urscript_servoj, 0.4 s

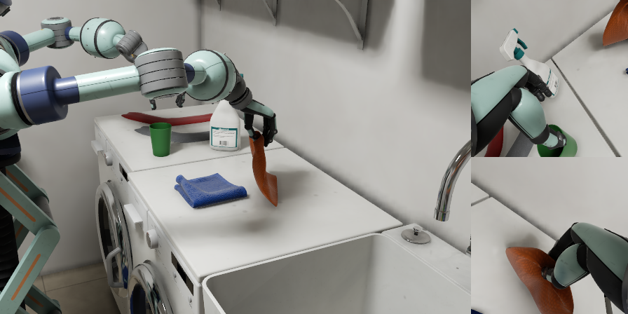R joints 104 23 -115 74 -109 50 -116, 726 -116 151, 5 0 -100, 100 1 5, 3, tips 16 41 122, 19 61 126, 4 58 125, -13 53 122. L joints 98 52 -94 116 61 -73 67, 561 194 190, 1 0 -100, -100 4 -1, 70, tips 15 -4 124, 21 -89 126, 4 -89 125, -12 -90 121. Torso joints 416. Camera 66 -1330 656, 40 83 -37, 90 -43 2
servoj([1.8103, 0.3933, -2.0134, 1.2941, -1.9031, 0.8769, -2.0248]) # right
rq_move(247) # right
set_thumb([0.016, 0.041, 0.122]) # right
set_index([0.019, 0.061, 0.126]) # right
set_middle([0.004, 0.058, 0.125]) # right
set_ring([-0.013, 0.053, 0.122]) # right
servoj([1.7169, 0.9123, -1.6448, 2.0323, 1.0615, -1.2736, 1.1708]) # left
rq_move(70) # left
set_thumb([0.015, -0.004, 0.124]) # left
set_index([0.021, -0.089, 0.126]) # left
set_middle([0.004, -0.089, 0.125]) # left
set_ring([-0.012, -0.090, 0.121]) # left
set_torso([0.416])

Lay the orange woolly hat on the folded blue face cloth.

servoj([1.8773, 0.3853, -1.9771, 1.4425, -1.7961, 1.0264, -1.9919]) # right
rq_move(254) # right
set_thumb([0.019, 0.063, 0.112]) # right
set_index([0.020, 0.041, 0.118]) # right
set_middle([0.004, 0.050, 0.121]) # right
set_ring([-0.013, 0.052, 0.121]) # right
servoj([1.7174, 0.9117, -1.6446, 2.0332, 1.0609, -1.2745, 1.1720]) # left
set_index([0.021, -0.088, 0.126]) # left
set_middle([0.004, -0.088, 0.125]) # left
